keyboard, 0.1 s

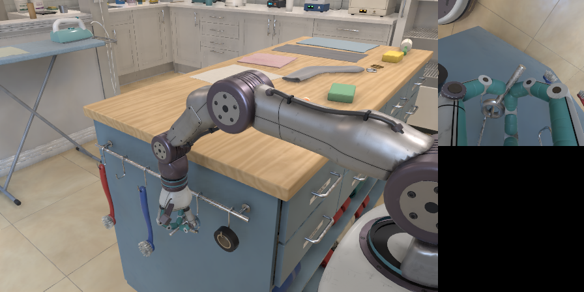R -103 560 631, 0 100 0, -79 0 62, 4, tips 0 -14 110, 5 3 110, -5 3 109. Camera 1303, 0 47 88, 100 1 0

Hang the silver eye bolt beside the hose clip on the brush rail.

> z21 thumb 0 -3 1 index 2 1 1 middle -2 1 1
